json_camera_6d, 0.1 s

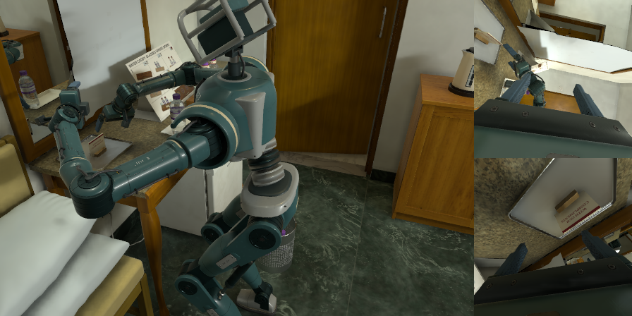R -505 -127 1568, -50 52 69, -72 19 -66, 108. L -501 -188 1230, -16 -45 88, 2 -89 -45, 85. Base. Camera 1580, 0 -85 -53
{"right": {"position": [-0.505, -0.127, 1.568], "rotation": [0.481, 0.829, -0.284, -0.722, 0.191, -0.665], "gripper": 0.108}, "left": {"position": [-0.501, -0.188, 1.230], "rotation": [-0.987, 0.053, -0.149, 0.021, -0.891, -0.454], "gripper": 0.085}, "base": [0.000, 0.000, 0.000]}

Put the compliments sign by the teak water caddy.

{"right": {"position": [-0.528, -0.106, 1.540], "rotation": [0.657, 0.751, -0.067, -0.520, 0.387, -0.762], "gripper": 0.108}, "left": {"position": [-0.501, -0.188, 1.230], "rotation": [-0.988, 0.052, -0.148, 0.021, -0.891, -0.454], "gripper": 0.085}, "base": [0.000, 0.000, 0.000]}
